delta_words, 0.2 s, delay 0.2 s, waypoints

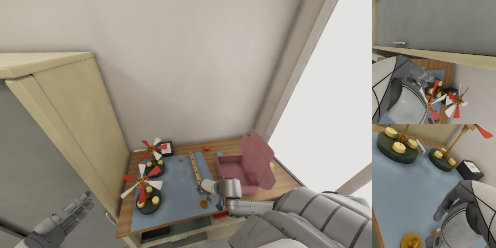R 103 737 356, -2 100 1, -75 -2 66, 16, tips 16 28 122, 18 74 124, 7 47 80, -11 43 71. L -322 413 195, 41 1 91, 50 -84 -22, 104, tips 9 10 133, 25 -112 135, 6 -113 135, -11 -113 131. Base. Camera 1625, 0 56 83, 100 0 0

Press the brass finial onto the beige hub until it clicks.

R right 6 down 28 near 4 cw 1 tipright 1t500500500i500500501m500500500r500501500 L right 0 B500500500
